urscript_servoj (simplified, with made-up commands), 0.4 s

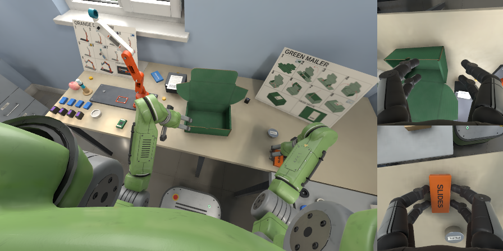R joints 27 -22 62 66 131 133 19, 415 -369 15, 0 0 -100, 9 100 0, 40, tips 18 -27 147, 18 29 147, -18 28 147, -18 -30 146. L joints -1 -35 51 115 142 135 44, 420 140 141, 40 -21 -89, 9 98 -19, 83, tips 18 49 147, 18 -49 147, -18 -49 147, -18 49 147. Torso joints 637. Base. Camera 96 15 726, 48 12 -87, 24 -97 0
right: servoj([0.4763, -0.3856, 1.0763, 1.1481, 2.2866, 2.3286, 0.3289])
right: rq_move(174)
right: set_thumb([0.018, -0.027, 0.147])
right: set_index([0.018, 0.029, 0.147])
right: set_middle([-0.018, 0.028, 0.147])
right: set_ring([-0.018, -0.030, 0.146])
left: servoj([-0.0177, -0.6138, 0.8938, 1.9997, 2.4803, 2.3487, 0.7695])
left: rq_move(87)
left: set_thumb([0.018, 0.049, 0.147])
left: set_index([0.018, -0.049, 0.147])
left: set_middle([-0.018, -0.049, 0.147])
left: set_ring([-0.018, 0.049, 0.147])
set_torso([0.637])
set_base([0.000, 0.000, 0.0000])

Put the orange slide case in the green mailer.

right: servoj([0.4767, -0.4187, 1.1877, 1.1308, 2.2058, 2.4434, 0.2473])
right: rq_move(208)
right: set_thumb([0.018, -0.023, 0.146])
right: set_index([0.018, 0.024, 0.146])
right: set_middle([-0.018, 0.024, 0.145])
right: set_ring([-0.018, -0.023, 0.146])
left: servoj([-0.0171, -0.6145, 0.8936, 2.0008, 2.4809, 2.3485, 0.7692])
left: rq_move(86)
left: set_index([0.018, -0.050, 0.147])
set_base([0.000, 0.000, 0.0002])
